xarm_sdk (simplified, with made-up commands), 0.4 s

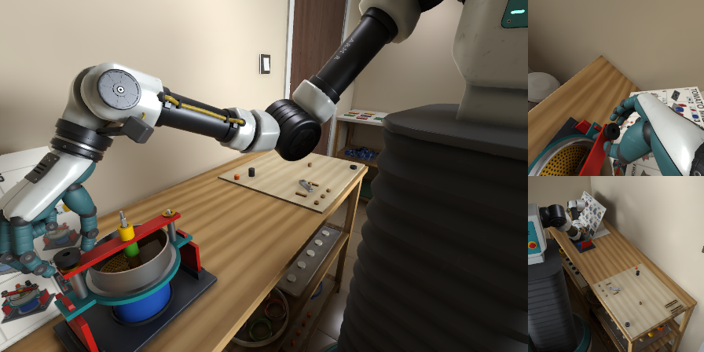R 565 -338 181, 0 -2 -100, 95 31 -1, 36, tips 15 21 124, 24 72 125, 6 72 126, -10 40 66, -21 39 59. Base. Camera 535 42 425, -59 -69 -41, -76 65 2
arm.set_servo_cartesian([564.5, -338.4, 180.8, -179.6, 0.9, 107.8])
arm.set_gripper_position(318)
arm.move_thumb(14.7, 21.4, 124.5)
arm.move_index(24.1, 72.2, 125.4)
arm.move_middle(6.0, 72.3, 125.6)
arm.move_ring(-9.8, 40.4, 65.7)
arm.move_little(-21.5, 39.1, 59.5)
base.move(0.0, 0.0, 0.0)

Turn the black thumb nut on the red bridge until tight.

arm.set_servo_cartesian([565.3, -338.8, 181.1, -179.2, 0.0, 150.6])
arm.set_gripper_position(227)
arm.move_thumb(14.7, 26.4, 124.5)
arm.move_index(24.1, 67.2, 125.4)
arm.move_middle(6.0, 66.3, 125.6)
arm.move_ring(-9.9, 40.4, 65.8)
arm.move_little(-20.8, 39.3, 59.0)
